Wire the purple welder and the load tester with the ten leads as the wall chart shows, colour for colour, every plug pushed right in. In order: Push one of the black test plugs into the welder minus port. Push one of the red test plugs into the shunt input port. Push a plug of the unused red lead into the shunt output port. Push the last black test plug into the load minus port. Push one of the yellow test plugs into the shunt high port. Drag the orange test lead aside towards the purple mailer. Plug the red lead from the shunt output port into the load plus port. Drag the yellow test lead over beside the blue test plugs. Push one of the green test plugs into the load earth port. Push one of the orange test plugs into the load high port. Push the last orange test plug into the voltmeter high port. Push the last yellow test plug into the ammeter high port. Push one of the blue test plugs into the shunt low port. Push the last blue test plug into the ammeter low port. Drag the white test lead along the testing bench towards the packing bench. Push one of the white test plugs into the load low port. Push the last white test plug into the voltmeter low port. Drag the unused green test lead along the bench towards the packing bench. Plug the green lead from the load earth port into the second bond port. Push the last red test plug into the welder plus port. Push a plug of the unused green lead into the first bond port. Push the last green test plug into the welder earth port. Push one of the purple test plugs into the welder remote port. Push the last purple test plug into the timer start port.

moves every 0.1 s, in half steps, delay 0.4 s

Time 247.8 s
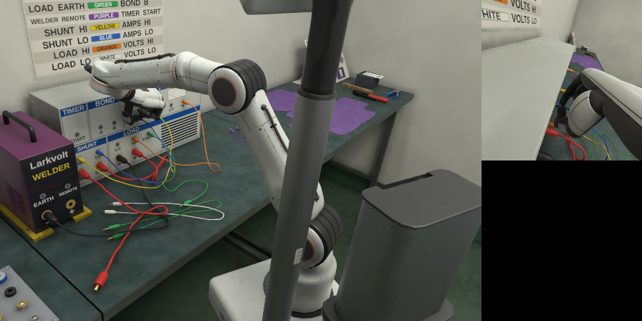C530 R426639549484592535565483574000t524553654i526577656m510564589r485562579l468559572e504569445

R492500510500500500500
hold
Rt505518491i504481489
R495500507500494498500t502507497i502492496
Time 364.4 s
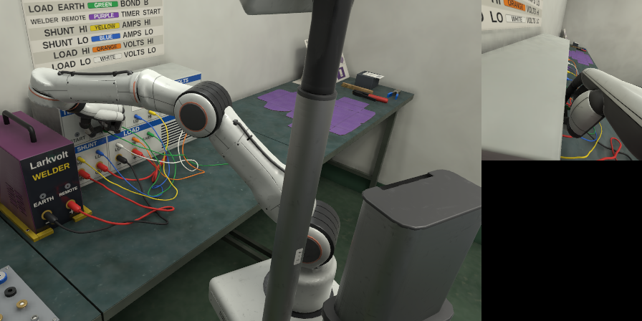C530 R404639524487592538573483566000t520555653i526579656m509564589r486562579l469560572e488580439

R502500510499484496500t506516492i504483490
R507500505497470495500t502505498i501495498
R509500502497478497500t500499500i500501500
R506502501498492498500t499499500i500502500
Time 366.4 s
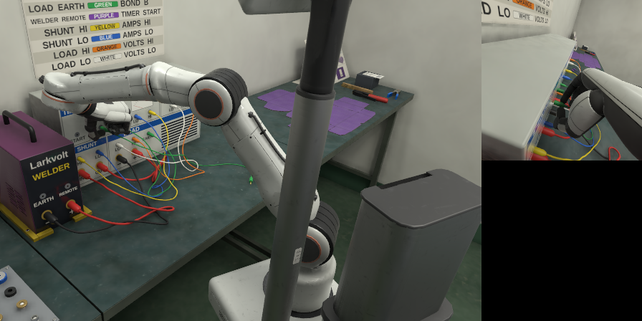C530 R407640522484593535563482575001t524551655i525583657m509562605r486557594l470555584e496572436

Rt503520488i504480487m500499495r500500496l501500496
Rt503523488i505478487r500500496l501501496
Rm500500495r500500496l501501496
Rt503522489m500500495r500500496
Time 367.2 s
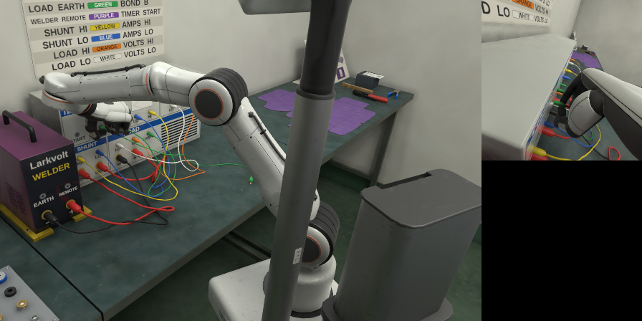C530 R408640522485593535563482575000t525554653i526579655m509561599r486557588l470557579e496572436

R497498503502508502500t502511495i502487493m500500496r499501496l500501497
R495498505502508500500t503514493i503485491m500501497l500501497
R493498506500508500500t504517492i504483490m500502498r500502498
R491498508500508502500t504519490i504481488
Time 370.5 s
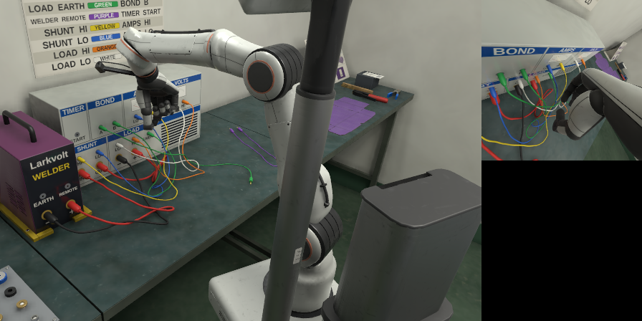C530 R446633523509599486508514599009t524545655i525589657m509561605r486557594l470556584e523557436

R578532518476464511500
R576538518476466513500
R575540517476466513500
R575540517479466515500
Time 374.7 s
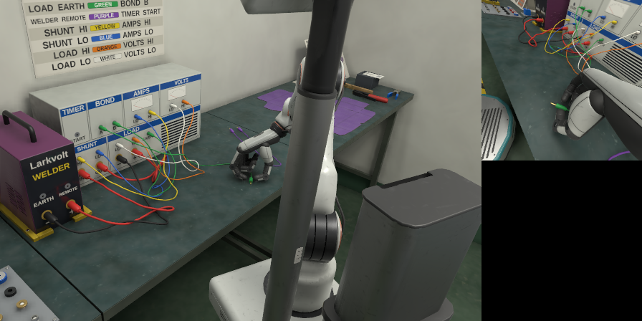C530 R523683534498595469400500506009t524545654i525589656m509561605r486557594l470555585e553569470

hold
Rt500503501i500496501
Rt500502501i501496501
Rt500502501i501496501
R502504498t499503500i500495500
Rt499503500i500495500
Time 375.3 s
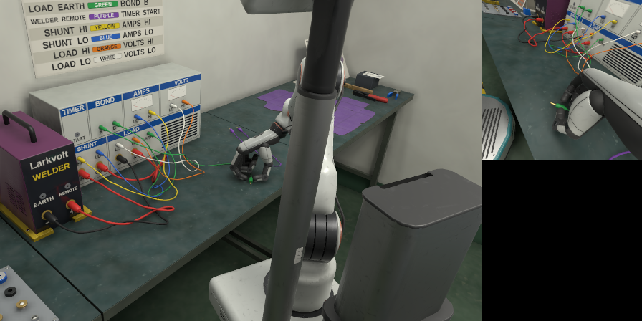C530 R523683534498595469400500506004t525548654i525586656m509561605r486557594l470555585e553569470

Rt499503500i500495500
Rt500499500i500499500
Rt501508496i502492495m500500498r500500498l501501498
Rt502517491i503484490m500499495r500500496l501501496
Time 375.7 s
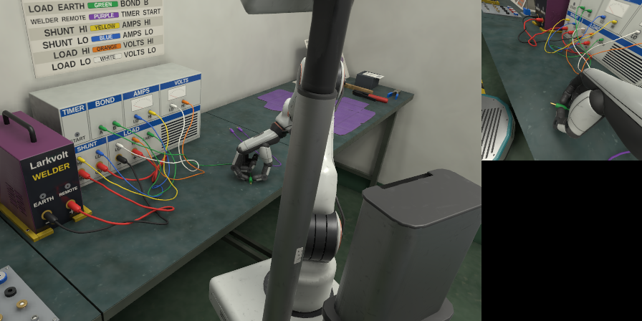C530 R523683534498595469400500506000t525550654i526581657m509562605r486557594l470555585e553569470

Rt503524488i505478486r500500496
Rm500500495r500500496l501501496
Rt503524488m500500495r500500496l501501496
Ri505479487r500500496
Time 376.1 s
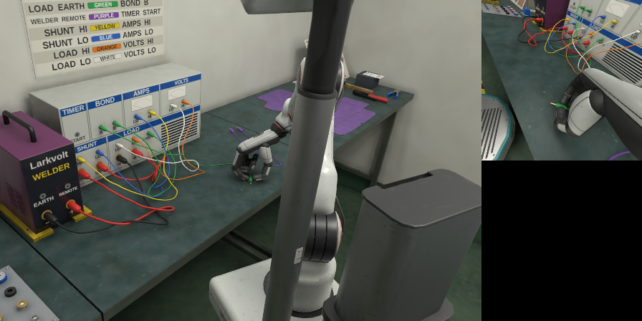C530 R523683534498595469400500506000t525551654i526579656m509561605r486557593l470555585e553569470

Rm500500496r500501496l500501497
R500496498500502500500m500500496r499501496l500501497
R504474501500510498500
R511444506501518496500t502521488i504480488m500500496r499501496l500501497
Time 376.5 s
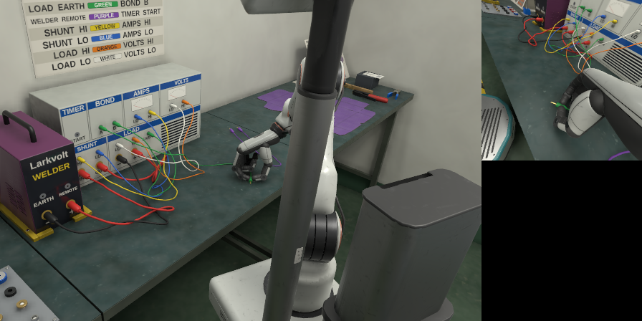C530 R523684534498595469400500506000t525553653i526577655m509561598r486557588l470557579e553569470

R518414506501530496500t502517491i504483491m500501496l500501497
R522398506501542494500t502519489i504481489
R521388504500550492500t503522488i505479487m500502498r500502498l500501498
R518390500500554492500t503523487i505478486m500502499
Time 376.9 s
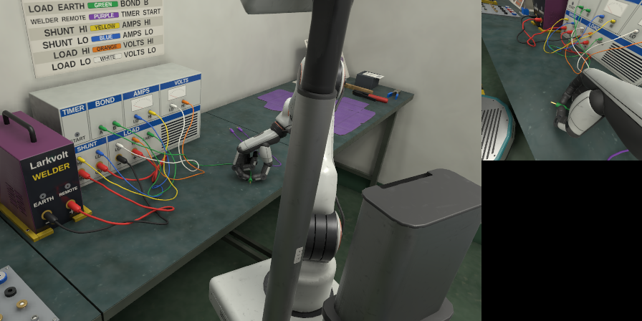C530 R523682534498595469400501509000t525553654i526578656m509561593r486558583l470558575e553568469

R517392492501556494500r500502499
R511398485499556496500
R506410482499554496500
R500420480499554496500
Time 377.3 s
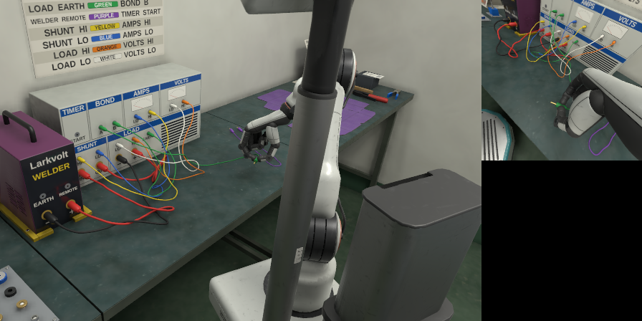C530 R527661536494595471408505538000t525553654i526578656m509562589r486559580l469559573e554559453

R490432473500552498500
R479444468500552498500
R468460464498548498500
R457474460496542499500
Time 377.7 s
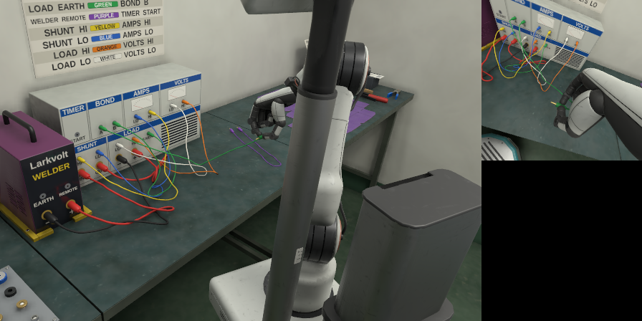C530 R529640534485596475432509573000t525553654i526578656m509564589r486560579l469560572e552551431

R444490459492536500500
R435498455490532500500
R430508450487528499500
R427516446485524497500
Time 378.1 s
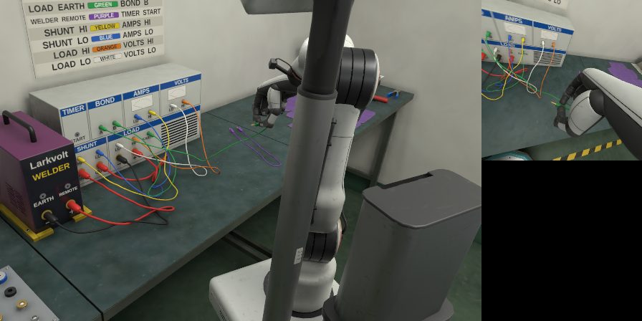C530 R525628528478596481465510593000t525553654i526578656m509564589r486561579l469560572e550550409

R426520442485524495500
R428522442484524493500
R430522441488524490500
R432522443492524490500
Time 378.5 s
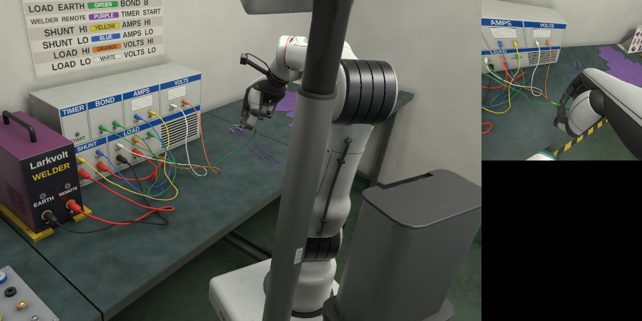C530 R511627518474595481490517598000t525553654i526578656m509564589r486561579l469560572e553552397

R434518443496524489500
R437516446499526486500
R436508448507526486500
R429502448512526489500
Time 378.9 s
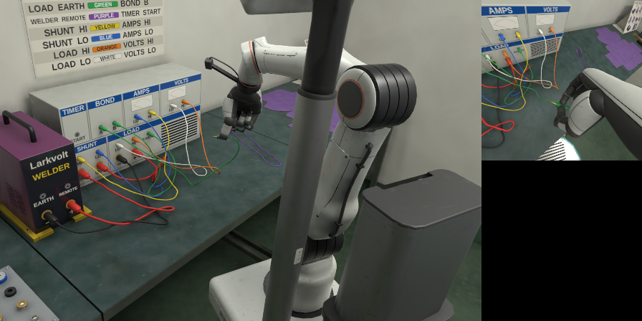C530 R496632505476594476510527596000t525553654i526578656m509564589r486561579l469560572e560553397

R420496444515522493500
R411496437513518493500
R403506429496508493500
R402520423478500491500
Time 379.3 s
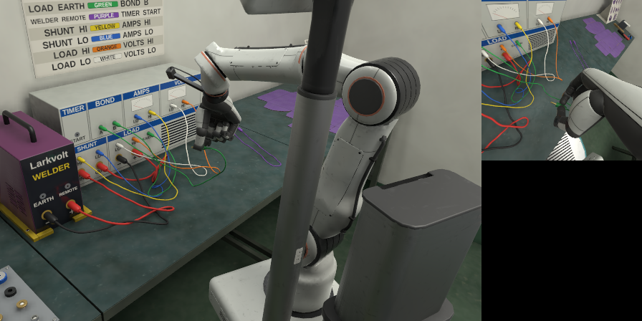C530 R482636493482597483531522592000t525553654i526578656m509564589r486561579l469560572e564552403

R404532423476502491500
R405536420484510493500
R407534420499520496500
R407530420516526499500
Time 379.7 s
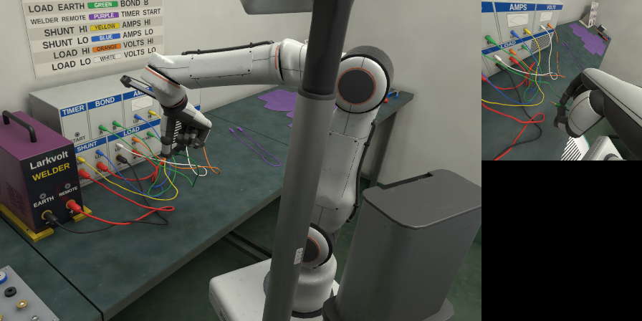C530 R463635480487599494544512589000t525553654i526578656m509564589r486561579l469560572e555550414

R409522419527522502500
R408518415530516508500
R410516413531510512500
R414522416529506512500
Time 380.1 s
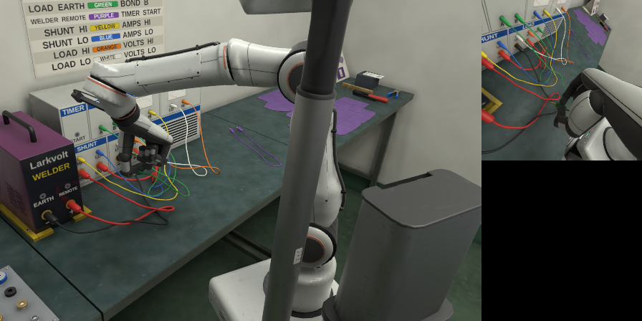C530 R442642463492599487553515584000t525553654i526578656m509564589r486561579l469560572e533552419

R426534434522504509500
R441544455514502509500
R462542486506500507500
R480534504
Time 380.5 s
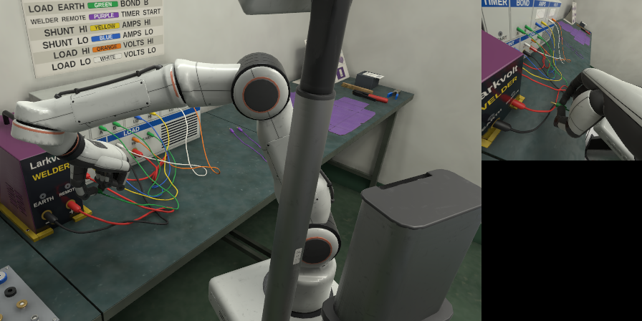C530 R422646446489599512563498578000t525553654i526578656m509564589r486561579l469560572e512559414

R492520510
hold
Rt503522488i505480488
Rt502518491i503484491m500501499r499502498
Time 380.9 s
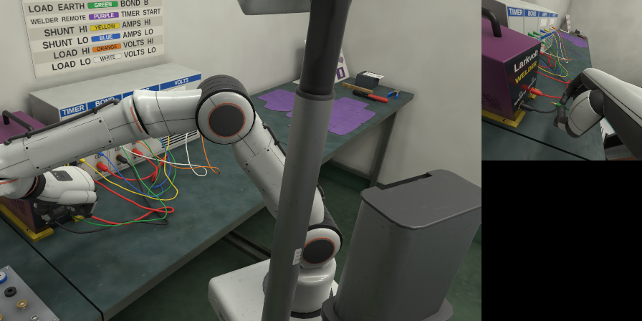C530 R408653436484595527565490575000t525553654i526578656m509564589r486561579l469560572e498567407

Rt501513493i502488493m500501497l500501498
Rt501510495i501491495m500501498l500500499
Rm500499500
Rr500500501l501499501
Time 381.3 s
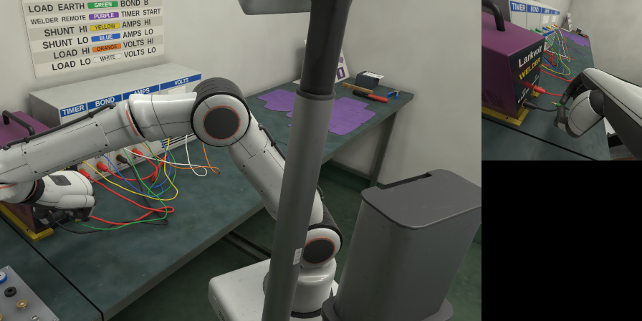C530 R407656437483595525565491576000t525553654i526578656m509564589r486561579l469560572e497568407

hold
hold
hold
Rm500500501l501500501
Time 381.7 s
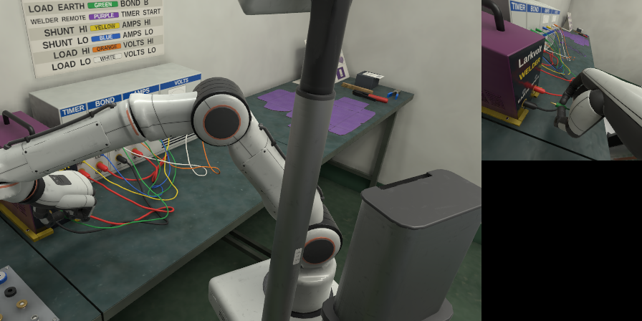C530 R407656437483595525565492576000t525553654i526578656m509564587r485562578l468560571e497568407

R502500502
R505500503
hold
hold
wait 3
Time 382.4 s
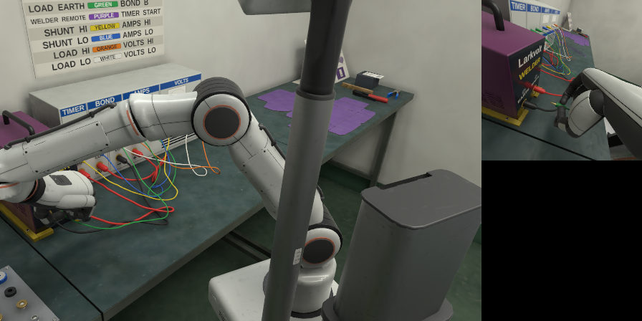C530 R407656437483595525565492576000t525553654i526578656m509564588r485562579l469560572e497568407

hold
R490498510
R476498522
R466500530
R460500533t502512494i502489495
R462498533
R469498527t502514492i502487493
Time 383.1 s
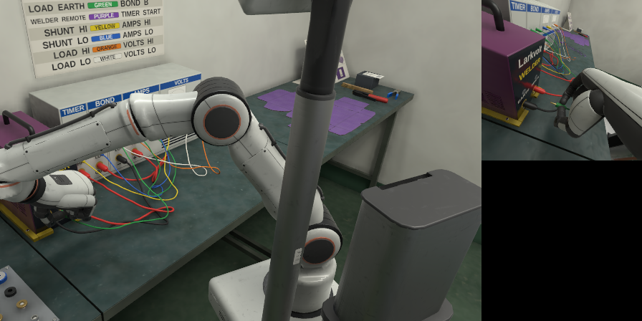C530 R406656438483595525565492576000t525553654i526578656m509564588r485562579l469560572e497568408

R480498521t502516491i503485491
R488498513t503519489i504482489
R495498505t503518490i504483490
Rt502514492i503487493m500501499r500500499l500500499
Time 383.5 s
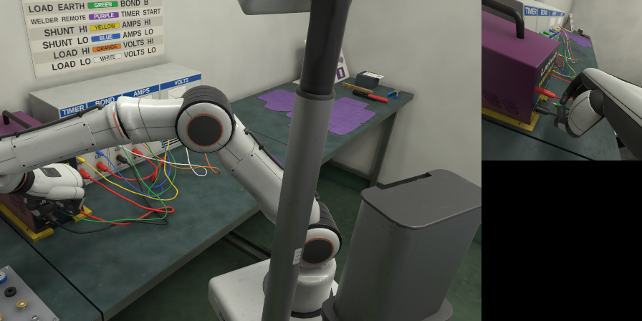C530 R398656445484595525565491575000t525553654i526578656m509564588r485562579l469560572e490574410

Rt502510494i502491495
hold
Rm500500501l501500501
hold
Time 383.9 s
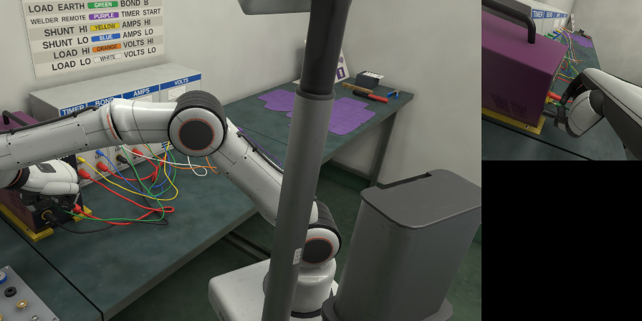C530 R394656448483595525565491575000t525553654i526578656m509564588r485562579l469560572e488576411

R500498502
R497498505
R495498505
R493498506
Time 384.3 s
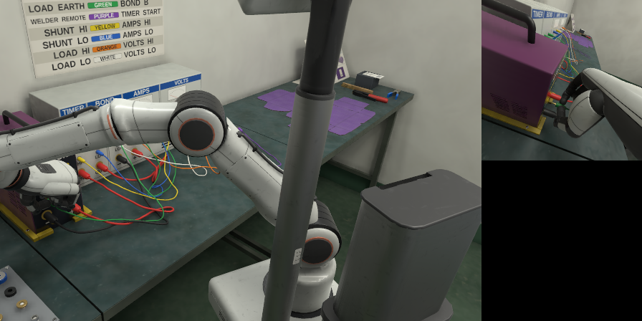C530 R394657448483595525565492576000t525553654i527578656m509565588r486562578l468560571e488576411

R493498508
R495498507
R495498507
hold
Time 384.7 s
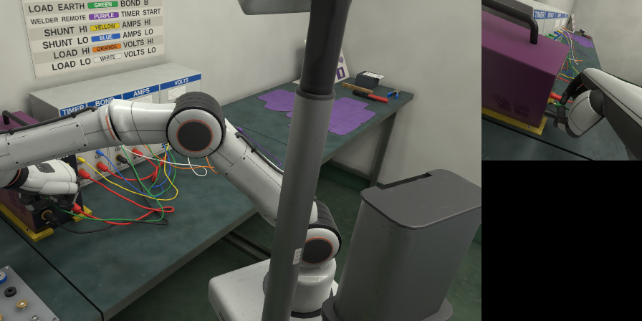C530 R393657449483595525565492576000t525553654i527578656m509565588r486562579l468560572e487577411

hold
hold
hold
hold
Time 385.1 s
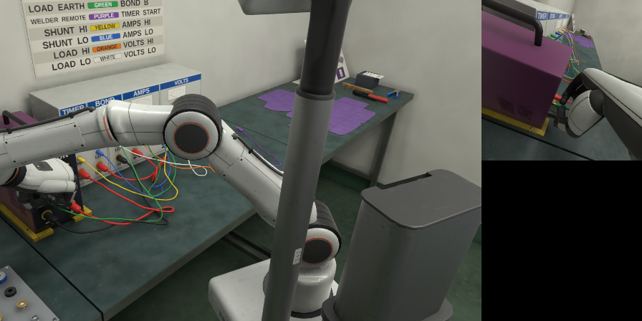C530 R391657450483595525565492576000t525553654i527578656m509565588r486562579l468560572e486578412

R498498502502500502500
R497498505503500503500
R495498505503500505500t502513494i502489495r500500501
R495496507503500505500t502515492i502487493
R495496507503504505500t503518491i503484492
R493496508503506503500t504520489i504482490
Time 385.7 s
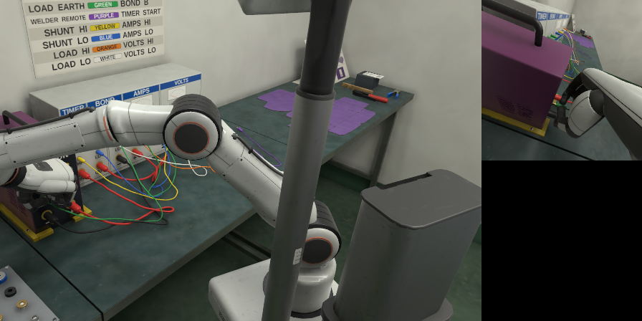C530 R391657450483595526565491576000t525553654i527578656m509565588r486562579l468560572e485578412

R491498508502506502500t504522487i504480488
R492498510500508502500t505524486i505479486
R492498512500508502500r500500499
R492498512500508502500
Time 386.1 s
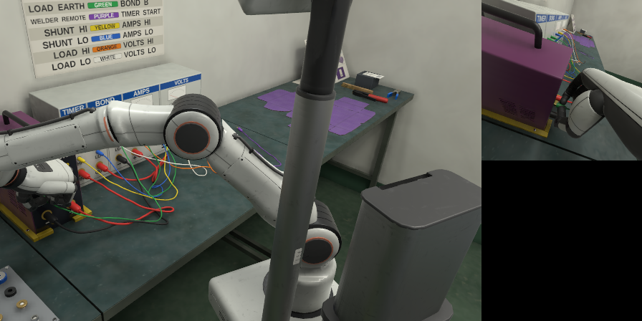C530 R390656451480594528566492575000t524553654i526578656m509565588r486562580l468560572e486578411

R492498512500508502500
R490498512500508500500
hold
Rt506523487i505478485
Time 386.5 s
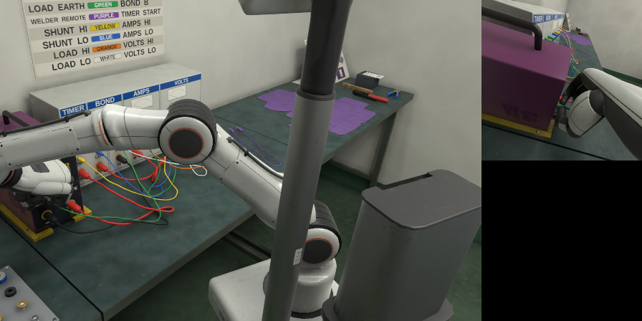C530 R389656452480593530570492571000t523553654i526578656m509565588r486562580l468560572e483581412

hold
hold
R496498511502494500500t504515492i503485491
R500498508500486500500t501504498i501496498
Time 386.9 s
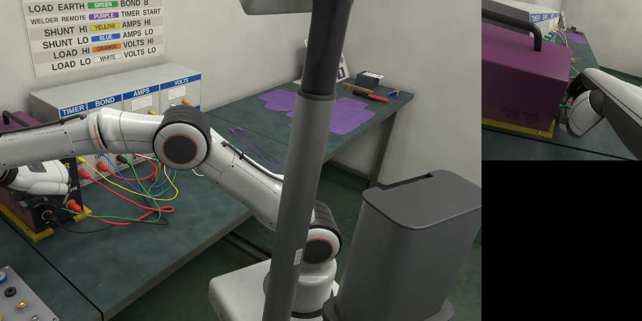C530 R388656452482593531574492567000t522553654i526578656m509565588r486562579l469560572e481584412

R501498506500486498500t500499500i500501500
R503498503500488498500t500498500
R502500502500492500500t500498500i499502500
R506496499498494500500t501498500i500503500
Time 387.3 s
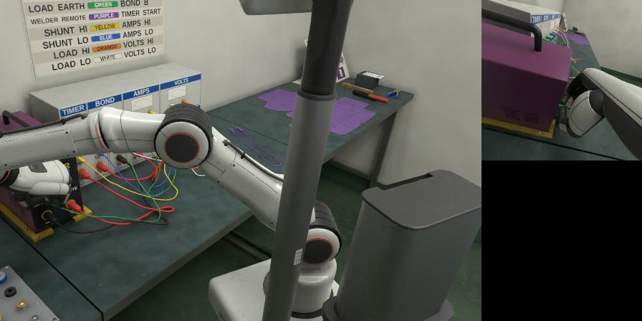C530 R388656452481593531571492570000t522553654i526578656m509565588r486562579l469560572e481583412

R514478489t501493501i499509500m500499504r500499502l500499502
R524460480t502492501i499509500m500498510r500495505l502496504
R535460484500502498500t502496500i499506500m500497510r500498507l501498506
R547472498495502497500t502500500m500499510r500499505l502497505
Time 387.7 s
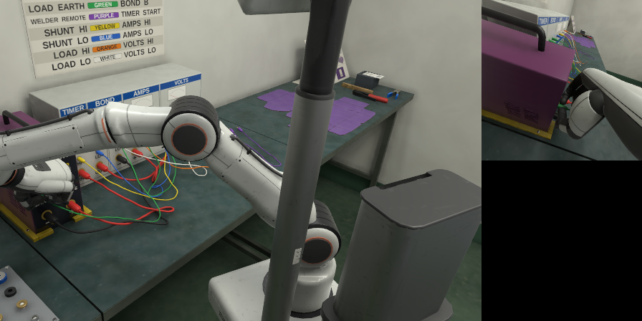C530 R388656452479593529565492575000t522550654i526580656m509565588r486562579l469560572e485579412

R556484531491504496500m500500507r500499509l501499507
R567490563487506495500m500500503
R578498586482506494500m499500503r500499506l500501504
R584500596480506494500l500500502
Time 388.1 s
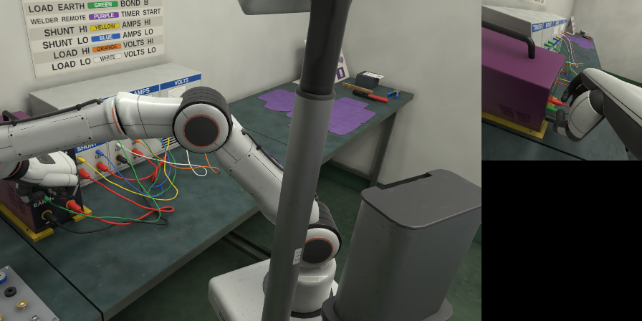C530 R394649449479594528565492576010t524544654i525589656m509562598r486558585l469557577e490574411

R591500599478508494500l500500502
R592502595479510496500
R596502592479512498500
R596502592480514500500
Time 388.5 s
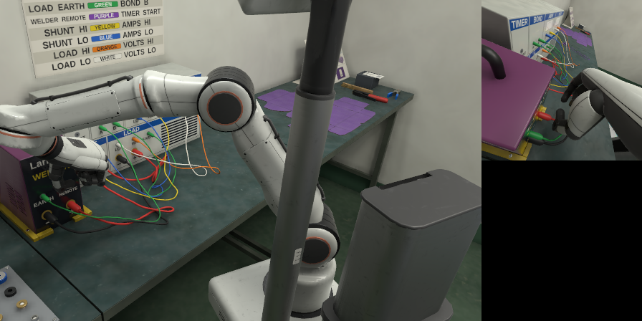C530 R409648463483597518567498574008t524545654i525589656m509561604r486557593l470556583e500565417

R598500593478518505500i500499500
R597500592479520507500
R594498594481522508500
R587494598481526508500
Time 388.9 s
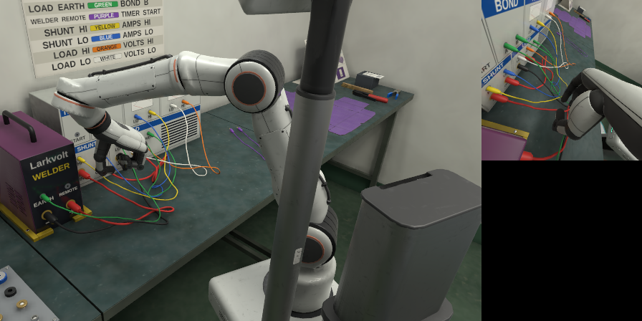C530 R430650483485599502573510568009t525545654i525589656m508561605r486557594l470555585e513559426

R580490604482528510500
R575488611484530512500
R567488610488528511500
R564488617490526510500
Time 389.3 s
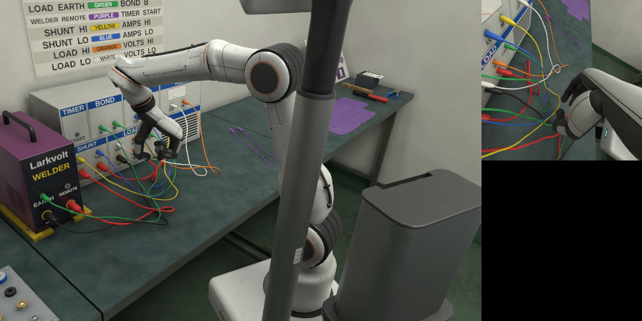C530 R449650503478597488581525553008t525545654i525589656m508561605r486557594l470555585e523556432

R562492618492524510500
R559496614496522509500
R561502614501518506500
R565508613505514505500
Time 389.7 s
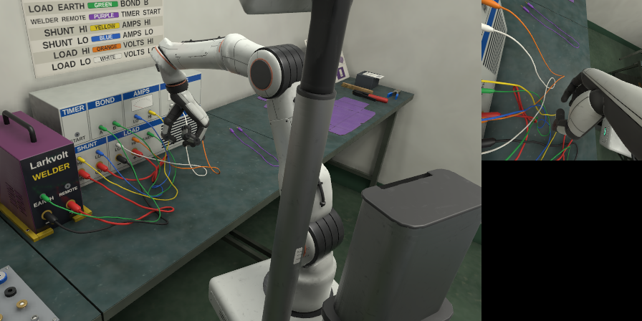C530 R464647527466592482587538531008t525545654i525589656m508561605r486557594l470555585e525558443

R567516612511510502500
R567522612514508497500
R564526609519502494500
R567528610523498491500
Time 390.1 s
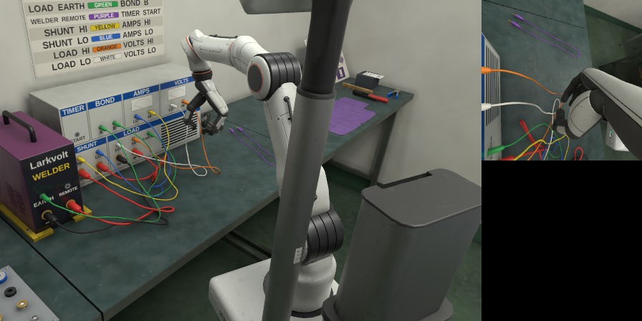C530 R477647552458589484588544516008t525545654i525589656m508561605r486557594l470555585e525566460

R564530607526494486500
R560532608527492484500
R552532608531488481500
R546532609532484479500
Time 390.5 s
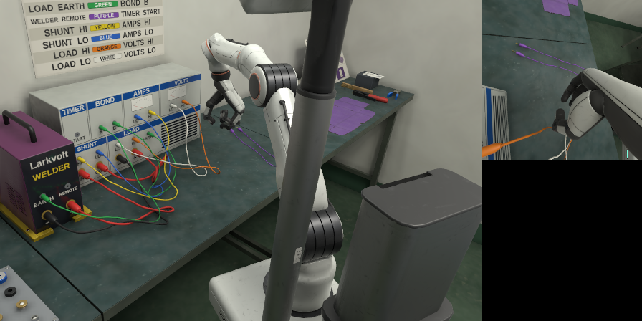C530 R491652577459591494590541517008t525545654i525589656m508561605r486557594l470555585e527576473

R531532608534480476500
R520536604534478476500
R508540584529478482500
R499542564524484487500
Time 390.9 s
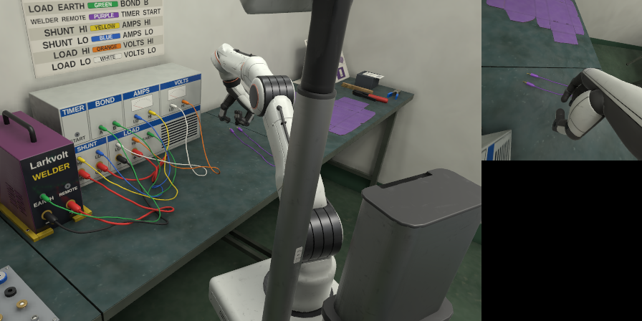C530 R505660602471595508592526531008t525545654i525589656m508561605r486557594l470555585e528586483

R494540538515490493500
R489532517508496498500
R493516506
hold
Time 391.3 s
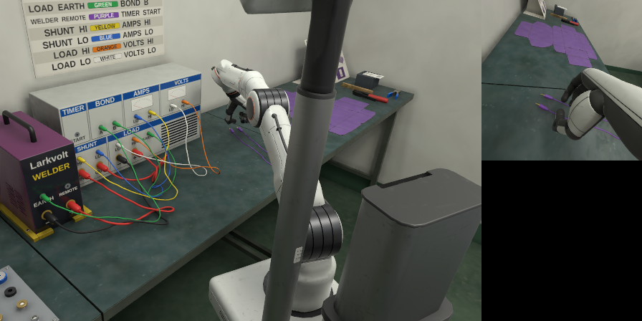C530 R511669624483596522588505548008t525545654i525589656m508561605r486557594l470555585e527597490

hold
hold
hold
hold
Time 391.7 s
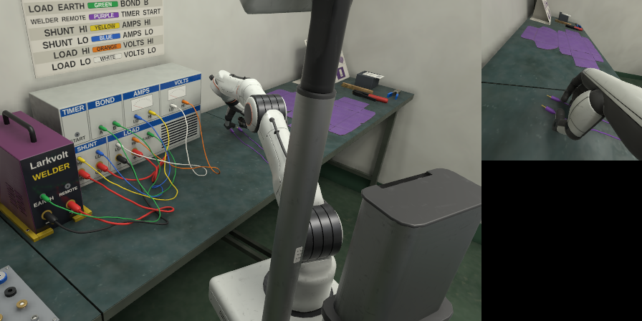C530 R510675628484595526586501550008t525545654i525589656m508561605r486557594l470555585e526602492

hold
hold
hold
R499496496
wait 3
R491510504502498500500
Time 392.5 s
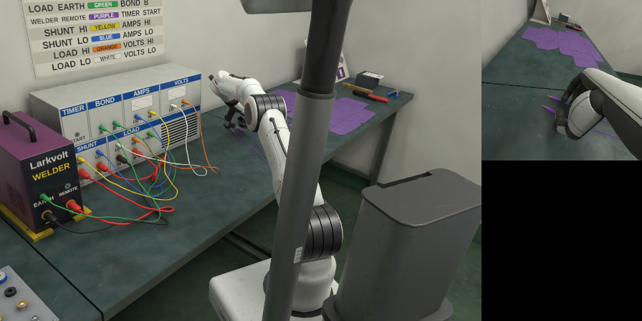C530 R510675628484595526586501551008t525545654i525589656m508561605r486557594l470555585e526601492

R480520510502496500500
R474526514
R478522513500496500500
R487522507
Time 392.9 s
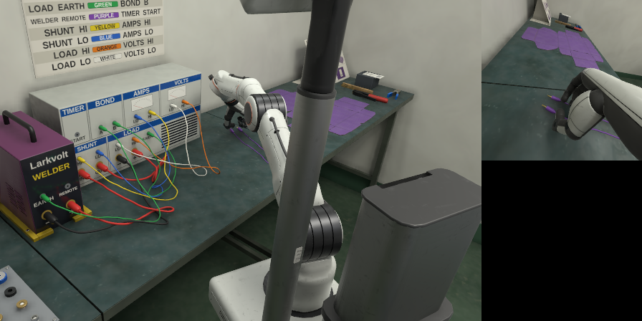C530 R509675628484595527586501551008t525545654i525589656m508561605r486557594l470555585e525601492

R494520501
R489512494502500500500
R481508488
R488508492
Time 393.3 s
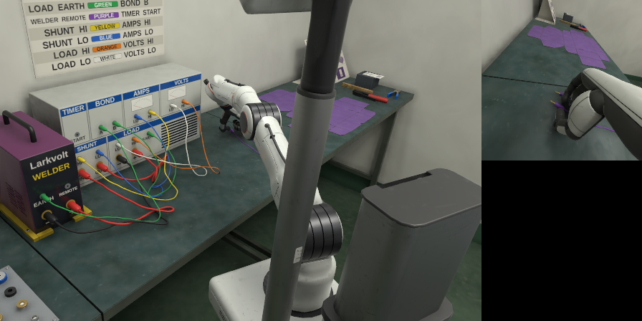C530 R504681631483595526585500553008t525545654i525589656m508561605r486557594l470555585e523609495

R502506500
R506502501
hold
hold
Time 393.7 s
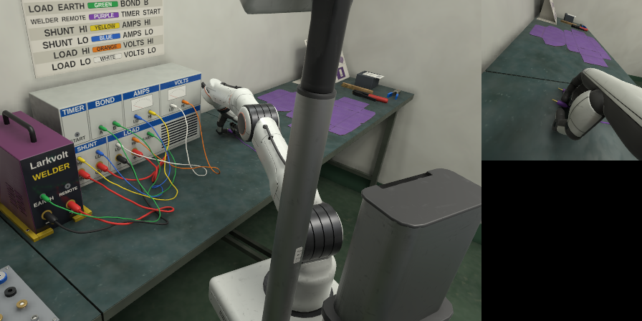C530 R501683630484595527585499553008t525545654i525589656m508561605r486557594l470555585e522610494

Rt500502501i500498501
Rt499504501i500496501
Ri500495500
Rt499504500i500495500
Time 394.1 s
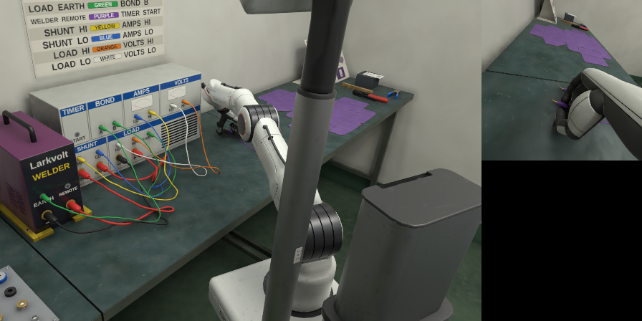C530 R502684630484595527585499553008t525545654i525588656m508561605r486557594l470555585e522610495

Rt500503500i501495500
Ri501495500
Rt500503500i501495500
Rt500503500i500495500
